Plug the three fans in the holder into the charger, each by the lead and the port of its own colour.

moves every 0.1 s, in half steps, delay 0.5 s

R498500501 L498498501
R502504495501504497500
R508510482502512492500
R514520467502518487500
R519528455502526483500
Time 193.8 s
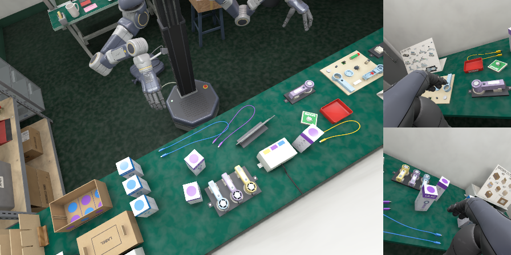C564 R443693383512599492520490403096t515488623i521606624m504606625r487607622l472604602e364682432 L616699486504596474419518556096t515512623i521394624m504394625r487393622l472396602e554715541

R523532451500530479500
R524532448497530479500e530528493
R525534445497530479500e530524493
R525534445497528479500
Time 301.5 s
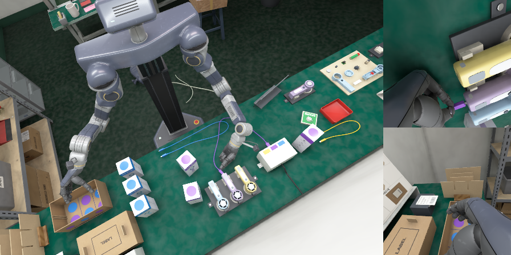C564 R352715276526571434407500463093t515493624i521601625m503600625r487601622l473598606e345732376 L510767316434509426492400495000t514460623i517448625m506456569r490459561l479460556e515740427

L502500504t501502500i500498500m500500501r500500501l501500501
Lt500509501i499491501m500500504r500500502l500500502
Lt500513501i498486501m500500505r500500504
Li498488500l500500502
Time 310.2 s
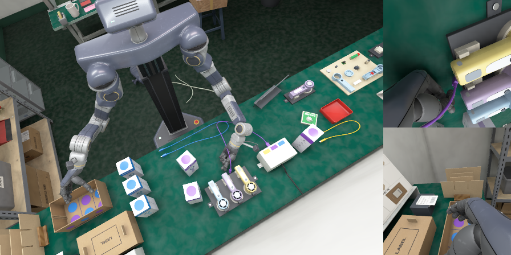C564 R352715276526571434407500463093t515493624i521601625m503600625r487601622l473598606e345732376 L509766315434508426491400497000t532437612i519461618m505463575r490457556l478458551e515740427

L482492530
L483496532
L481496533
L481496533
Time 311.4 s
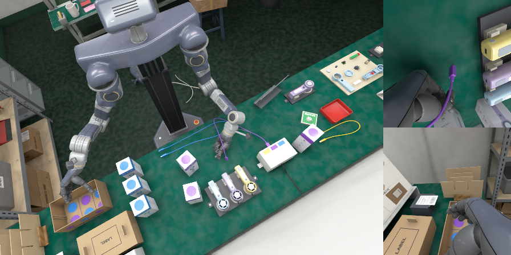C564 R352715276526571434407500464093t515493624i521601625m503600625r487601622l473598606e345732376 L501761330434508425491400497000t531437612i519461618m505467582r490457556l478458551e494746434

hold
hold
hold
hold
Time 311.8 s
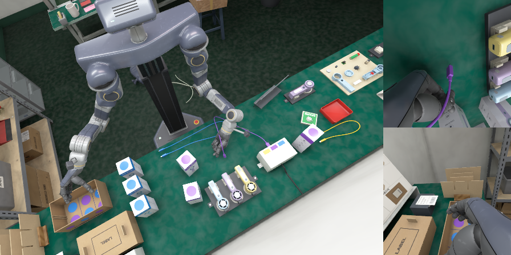C564 R352715276526571434407500464093t515493624i521601625m503600625r487601622l473598606e345732376 L500761333434508425491400497000t531437612i519461618m505467582r490457556l478458551e488747434

hold
hold
L506502506505502488500t487518509i498492504m501492491r500503510l501503509
L512506509509502475500t487535512i496471507m501490492
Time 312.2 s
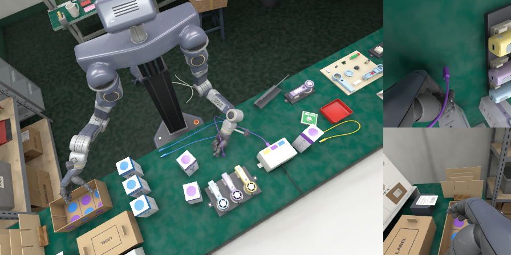C564 R352715276526571434407500463093t515493624i521601625m503600625r487601622l473598606e345732376 L500761333434508426491400497000t531437612i519461618m505467582r490457556l478458551e488747434

L516506512511504469500t487535512m501493493r500502509l501502507
L514506513512504471500t488531508m500497499r500500502e523498505
L516506512512504471500t493514502m500499500r500500501
L516506512511504469500t496505500
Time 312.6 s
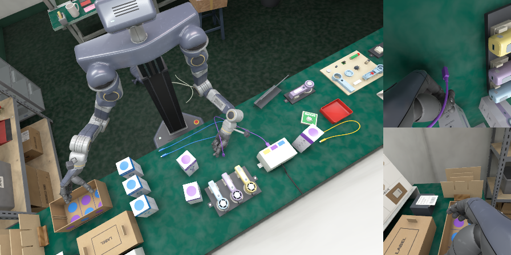C564 R352715276526571434407500463093t515493624i521601625m503600625r487601622l473598606e345732376 L500761333434508426491400497000t531437612i519461618m505467582r490457556l478458551e488747434

L515504510511504469500
L515502510512504471500
L515502510512504471500
L516502512511502469500
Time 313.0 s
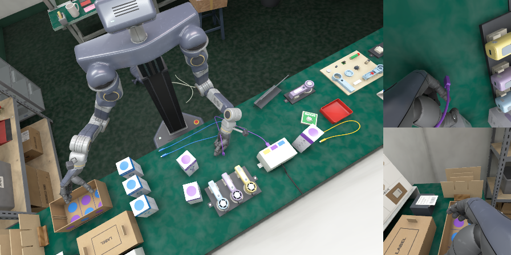C564 R352715276526571434407500463093t515493624i521601625m503600625r487601622l473598606e345732376 L503763335435528429471405490009t519470624i516434625m506458574r490460566l479461559e492746434

L515500510511504469500e526496502
L515500510512504471500e536494499
L515500510512504471500e530494497
L515498510512504471500e527494495
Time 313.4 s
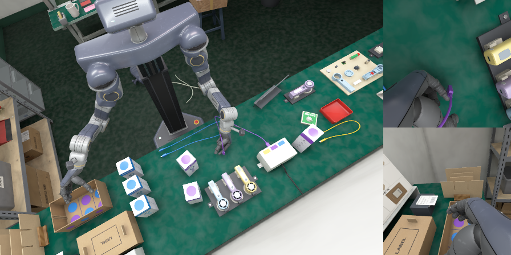C564 R352715276526571434407500463093t515493624i521601625m503600625r487601622l473598606e345732376 L507765337442548434449415483015t515475624i515432625m506457574r490460566l479461559e496746435

L515498510511504469500e527492495
L514498508511504469500
L514496508512504471500
L514496508512504471500
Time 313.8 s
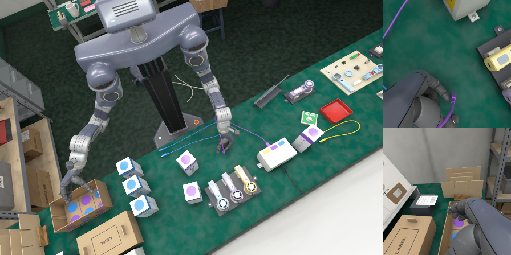C564 R352715276526571434407500464093t515493624i521601625m503600625r487601622l473598606e345732376 L510766339454565440431431478015t515475624i515432625m506457574r490460566l479461559e501745435

L512496509512504471500
L512496509511502469500
L511494508511504469500e525490484
L511492508512504471500e527490483
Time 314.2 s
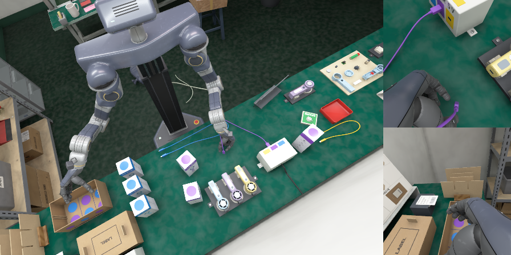C564 R352715276526571434407500463093t515493624i521601625m503601625r487601622l473598606e345732376 L514767341469579448416451476015t515475624i515432625m506457574r490460566l479461559e507743433

L511492508512504471500e522490481
L508494507510504472500e518492483
L505496504505502484500
L504498503502500495500
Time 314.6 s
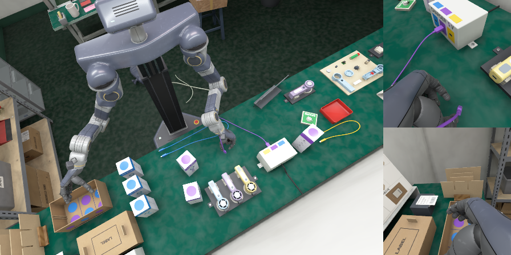C564 R352715276526571434407500464093t515493624i521601625m503600625r487601622l473598606e345732376 L518766343487589455407474475015t515475624i515432625m506457574r490460566l479461559e511742431

hold
hold
L499500503i500499500
Lt499504501i500494502m500500505r500500501
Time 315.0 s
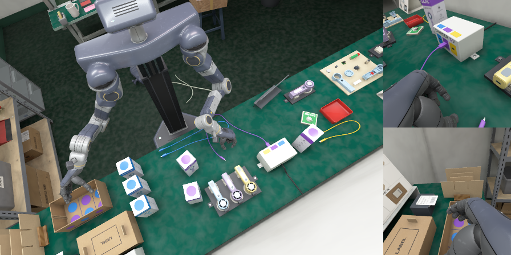C564 R352715276526571434407500463093t515493624i521601625m503600625r487601622l473598606e345732376 L521765344506593463403497477015t515475624i515432625m506457574r490460566l479461559e516740427

Lt499515502i500483502m499495522r500502512l500501504
Lt500528501i503472501m498473543r498492538l500499526
Lt500532498i504473499m497448545r497461554l497477546
Lt501524497i505479497m499447529r495435542l493446542
Lm500462509r498448520l493439519
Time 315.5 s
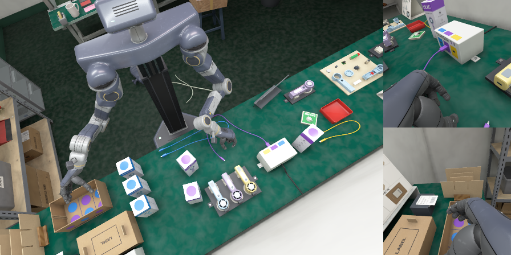C564 R352715276526571434407500463093t515493624i521601625m503600625r487601622l473598606e345732376 L521765344509593464403500477016t515475624i515432625m506457574r490460566l479461559e517740426

Lm500481500r501472501
Lm500492499r502487498l500483494
Ll500492496
L498498501
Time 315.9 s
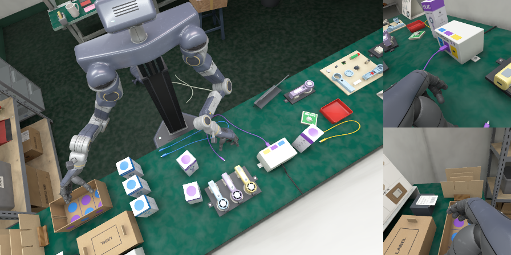C564 R352715276526571434407500463093t515493624i521601625m503600625r487601622l473598606e345732376 L521765344508593464403500477078t515504625i518401626m504422623r487441615l478453597e517740426

L482488496495508498500
L465478490490516499500
L451470486485522497500e507498501
L443464483482528496500e513494502
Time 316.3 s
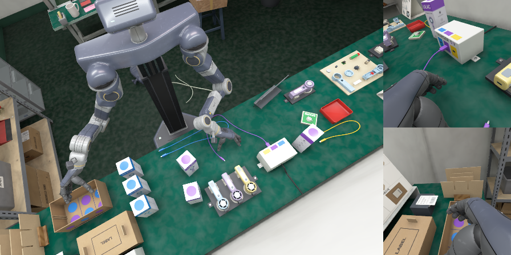C564 R352715276526571434407500463093t515493624i521601625m503600625r487601622l473598606e345732376 L521765344508593464403500477096t516512623i521395624m504394626r488397623l473400605e517740426

L448464483479530495500e517492507
L453468485477530496500e524488510
L458472486478530498500e532482512
L464472488479530500500
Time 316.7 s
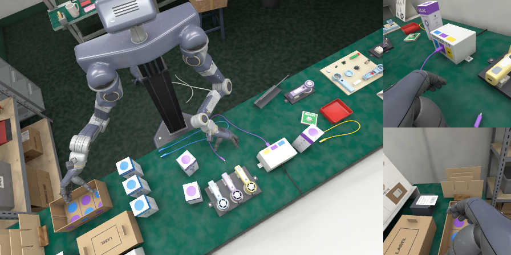C564 R352715276526571434407500463093t515493624i521601625m503600625r487601622l473598606e345732376 L516761342506591459401500485096t516512623i521395624m504394625r488393622l472396602e517740426

L468474492482530501500
L471474493482532501500
L470472491486534503500
L469468489489536506500
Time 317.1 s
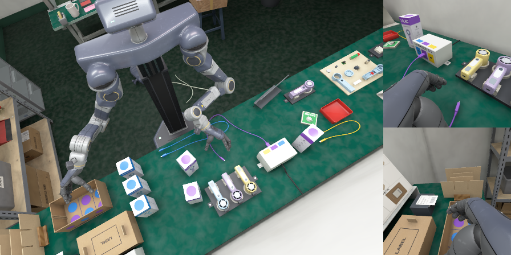C564 R352715276526571434407500463093t515493624i521601625m503600625r487601622l473598606e345732376 L504754338498583444400503507096t516512623i521395624m504394625r488393622l472396602e520738427

L465460485494536506500
L457454480497536504500e525480475
L446446472500536504500e518484449
L442444468502534504500e510486431
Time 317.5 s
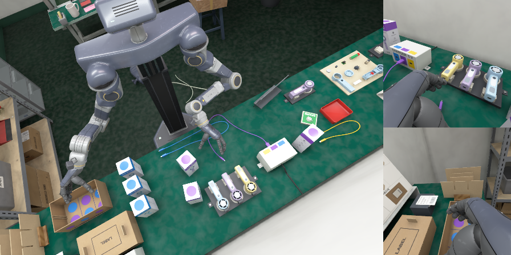C564 R352715276526571434407500463093t515493624i521601625m503600625r487601622l473598606e345732376 L496748335483575436405505530096t516512623i521395624m504394625r488393622l472396602e529732431

L443450470502530504500e507484430
L452460474501526502500
L464472481500518500500
L477484487498512501500
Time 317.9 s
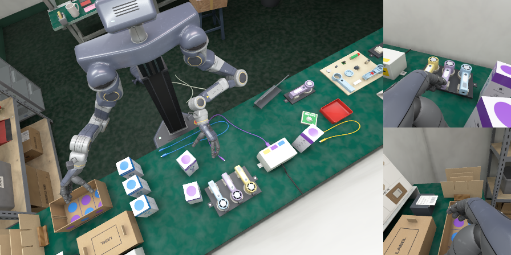C564 R352715277526571434407500464093t515493624i521601625m503600625r487601622l473598606e345732376 L486739331463572441417503555096t516512623i521395624m504394625r488393622l472396602e536727429

L490492494
hold
L502498504500500500500
hold
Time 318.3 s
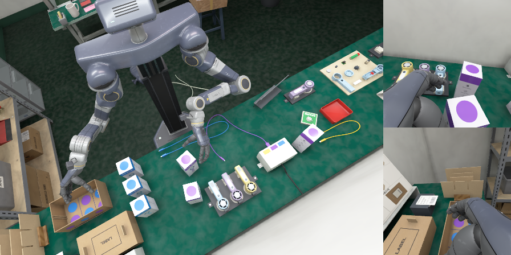C564 R352715276526571434407500464093t515493624i521601625m503601625r487601622l473598606e345732376 L474729325450572452431500572096t516512623i521395624m504394625r488393622l472396602e538723415

L501500502
L498502501
L495512498
L490522494
L484534491
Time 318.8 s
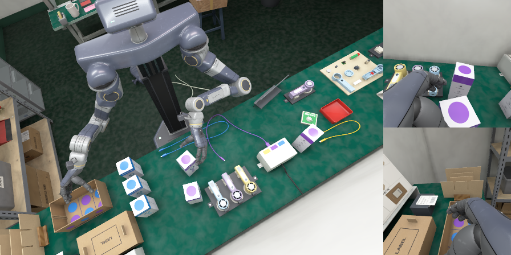C564 R352715276526571434407500463093t515493624i521601625m503600625r487601622l473598606e345732376 L472727323448572453433500575096t516512623i521395624m504394625r488393622l472396602e538722411

L478542489501500502500e485514497
L482540487e486510496
L485534490e487510498
L490524494
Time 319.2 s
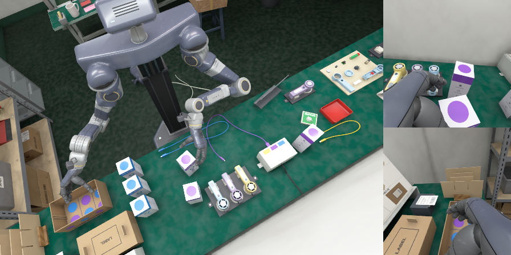C564 R352715276526571434407500463093t515493624i521601625m503600625r487601622l473598606e345732376 L471729323448572453433500575096t516512623i521395624m504394625r488393622l472396602e538723411

L494514497
L497506499
hold
hold
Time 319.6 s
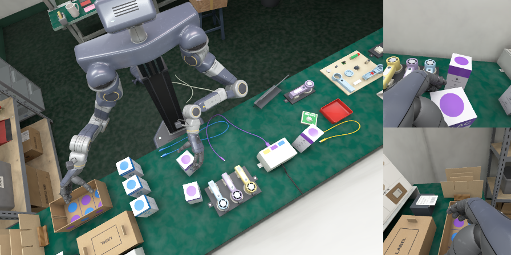C564 R352715276526571434407500464093t515493624i521601625m503601625r487601622l473598606e345732376 L467738319448572454433500575096t516512623i521395624m504394625r488393622l472396602e534725411

hold
hold
hold
hold
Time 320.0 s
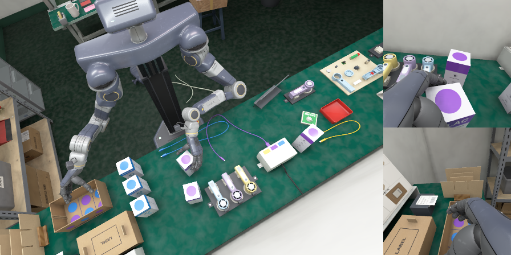C564 R352715276526571434407500463093t515493624i521601625m503600625r487601622l473598606e345732376 L465741318448572454433499575096t516512623i521395624m504394625r488393622l472396602e532727410

hold
Lt499490501i500505501m500505500r500505500l500503502
hold
Li500506501m500505500l500503502
Lt500494500i500505500m500505500r500503499l500504502
Lt500494500i500505500m500505500r500503499
Lt500493500i500504500m500505500r500504500l500503502
Lt500493500i500504500m500505500r500505500
Lt500492500i500504500m500505500r499506500l500502501
Lt500493500i501504500m500505500l500505502
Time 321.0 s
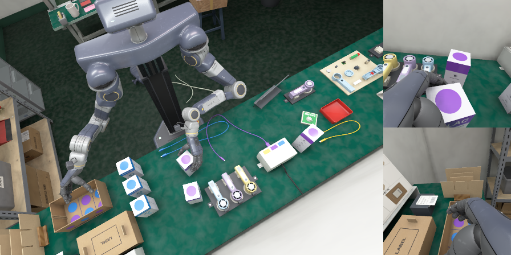C564 R352715276526571434407500463093t515493624i521601625m503600625r487601622l473598606e345732376 L465741318448572454433499575087t515502624i521401626m504399625r488398622l472399604e532727410

Lt500499500i501504500m500505500r500505500l500505502
Li500504500m500505500r500506500
L503500501i500504500m500505500l501506501
Li500504500m500505500r500505500l500507501
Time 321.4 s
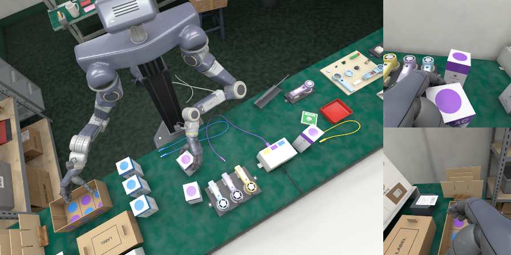C564 R352715276526571434407500463093t515493624i521601625m503600625r487601622l473598606e345732376 L465741318448572454433499575073t515494624i520407626m504406625r488404622l472404606e532727410

Li500504500m500505500r500505500l500506500
L502498504i500504500m500505500r500505500l500505500
Li500499500m500500499r500506500
Lt500493500i500501500r500504500
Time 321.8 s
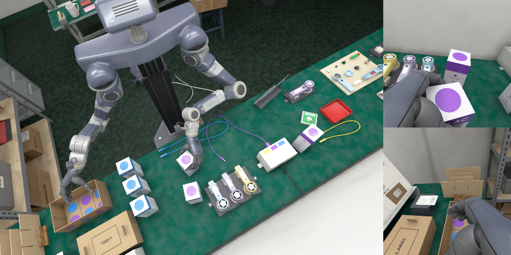C564 R352715276526571434407500463093t515493624i521601625m503600625r487601622l473598606e345732376 L465741318448572454433499575065t515492624i521412626m504412625r487411621l472409608e532727410

Lt500489500i500503500m500500499r500501500
Lt500490500m500502500r500501500
hold
Ll500501500
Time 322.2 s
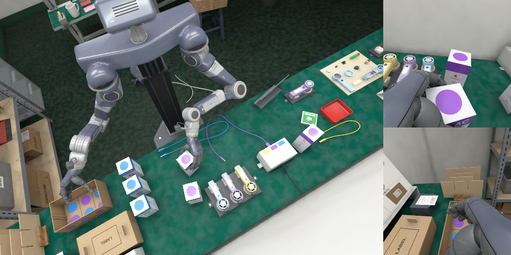C564 R352715276526571434407500463093t515493624i521601625m503600625r487601622l473598606e345732376 L466741318448572454433499575064t515494624i521416626m504416625r487416621l472417609e533727410

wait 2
L496488497
L488478491
L472482479
L459492467e477494442
L453496460e472492436
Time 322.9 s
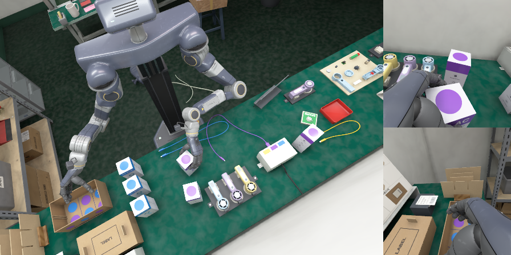C564 R352715276526571434407500463093t515493624i521601625m503600625r487601622l473598606e345732376 L466741318448572454433500575062t516493624i521415626m504415625r487416622l472417609e533727411

L453496460e469492439
L454496461e468490442
L454496461e468486445
L454498461e465484448
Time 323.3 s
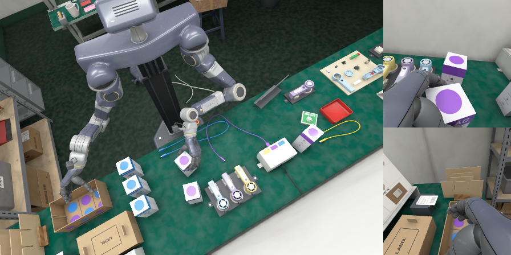C564 R352715276526571434407500464093t515493624i521601625m503600625r487601622l473598606e345732376 L463738316448572454433499575062t515493624i521415626m504415625r487416622l472417609e530727405

L454498461e464484451
L454498461e463484454
L457496462e463482457
L463500470e467484468
